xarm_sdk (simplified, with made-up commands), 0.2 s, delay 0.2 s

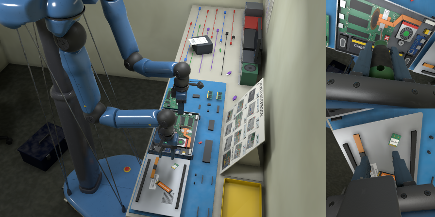R 434 -248 111, 0 0 -100, 100 -1 0, 44. L 457 -4 174, 0 0 -100, 14 -99 0, 33. Base. Camera 618 -1194 1259, -15 73 -67, 98 19 -1
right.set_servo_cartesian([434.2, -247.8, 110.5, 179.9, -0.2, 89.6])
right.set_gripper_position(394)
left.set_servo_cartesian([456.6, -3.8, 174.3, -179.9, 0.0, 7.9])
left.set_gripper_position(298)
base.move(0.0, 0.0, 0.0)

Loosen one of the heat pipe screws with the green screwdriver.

left.set_servo_cartesian([456.7, -3.6, 168.2, -179.9, 0.0, 7.9])
left.set_gripper_position(217)
base.move(0.0, -0.1, 0.0)
